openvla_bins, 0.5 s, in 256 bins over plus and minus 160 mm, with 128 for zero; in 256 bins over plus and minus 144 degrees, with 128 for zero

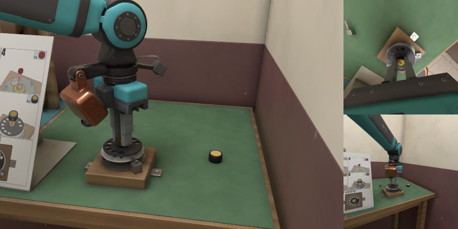R -100 45 641, -2 91 41, 69 31 -65, 20. Camera 1189, 2 -91 -41

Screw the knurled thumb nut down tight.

128 128 128 128 120 124 63
